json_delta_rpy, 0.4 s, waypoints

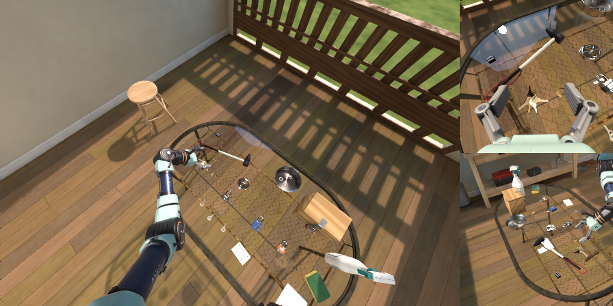R 285 381 118, 70 -10 -71, -14 -99 0, 96. Base. Camera 231 50 889, 21 34 -92, 85 -53 0

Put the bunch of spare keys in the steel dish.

{"arm": {"position": {"x": 0.0, "y": -0.1, "z": -39.1}}, "base": {"forward": 0.0, "left": 0.1, "turn_left": 0.0}}
